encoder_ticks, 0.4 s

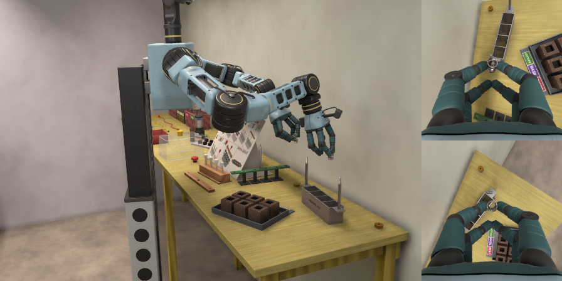R joints 40 57 -41 106 -127 90 -11, 521 -323 261, 28 -10 -95, -68 -72 -13, 11, tips 19 -13 131, 19 14 131, -19 6 128, -19 -6 128. L joints 69 28 -89 105 -130 56 -78, 492 -48 243, 39 -44 -81, -90 -37 -23, 12, tips 18 15 131, 19 -13 130, -19 -6 128, -19 7 128. Torso joints 903. Base. Camera 62 -1547 622, 7 97 -24, 100 -8 -4
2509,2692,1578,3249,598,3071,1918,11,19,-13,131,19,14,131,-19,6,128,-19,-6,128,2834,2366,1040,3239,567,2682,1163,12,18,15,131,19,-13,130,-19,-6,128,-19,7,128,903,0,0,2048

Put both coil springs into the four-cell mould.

2576,2626,1501,3085,551,2988,1615,0,19,-1,126,19,-5,123,-19,-5,122,-19,5,122,2732,2309,1098,3125,492,2561,1329,0,18,5,127,20,2,123,-19,0,125,-19,0,125,903,0,0,2048
